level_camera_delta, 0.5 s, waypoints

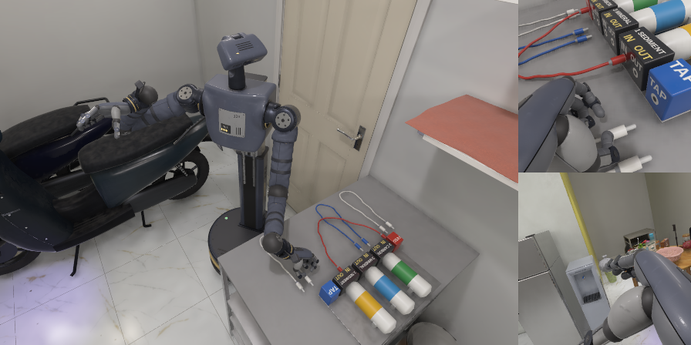R -538 560 822, -16 43 -89, -94 -35 -1, 96, tips 15 -12 123, 21 106 124, 4 106 125, -13 107 122, -28 104 102. L 198 1033 556, 25 89 -38, -83 0 -55, 10, tips 17 -29 106, 17 -65 108, 7 -44 74, -10 -40 66, -21 -39 60. Camera 1058, 1 67 74, 100 -1 0

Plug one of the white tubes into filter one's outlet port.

R501500500500500500500 L504527489503500502501t500500500i500500500m500500500r500500500l500500500
